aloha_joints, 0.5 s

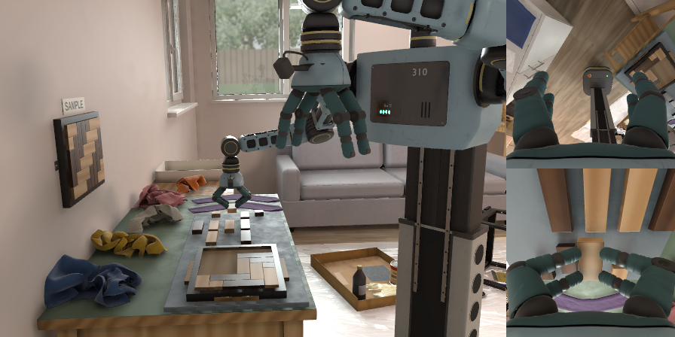R joints -48 38 49 93 57 -82 5, 167 -612 56, 0 0 -100, 77 -64 0, 20, tips 19 -18 108, 19 18 108, -19 18 108, -19 -18 108. L joints 104 19 -87 63 -82 102 -45, 560 108 396, 0 0 -100, 0 -100 0, 112, tips 19 66 131, 19 -66 131, -19 -66 131, -19 66 131. Torso joints 817. Camera 1074 537 491, -65 -74 -20, -75 66 -2
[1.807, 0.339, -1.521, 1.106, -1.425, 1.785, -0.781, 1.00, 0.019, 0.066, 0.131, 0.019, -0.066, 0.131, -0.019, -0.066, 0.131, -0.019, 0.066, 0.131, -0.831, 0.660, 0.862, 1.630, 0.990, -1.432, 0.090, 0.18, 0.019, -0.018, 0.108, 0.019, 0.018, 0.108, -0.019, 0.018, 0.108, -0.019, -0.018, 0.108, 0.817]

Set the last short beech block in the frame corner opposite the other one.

[1.806, 0.339, -1.522, 1.108, -1.426, 1.783, -0.780, 1.00, 0.019, 0.066, 0.131, 0.019, -0.066, 0.131, -0.019, -0.066, 0.131, -0.019, 0.066, 0.131, -0.825, 0.596, 0.694, 1.972, 0.873, -1.494, 0.422, 0.04, 0.019, -0.012, 0.105, 0.019, 0.009, 0.102, -0.019, 0.010, 0.103, -0.019, -0.010, 0.102, 0.818]
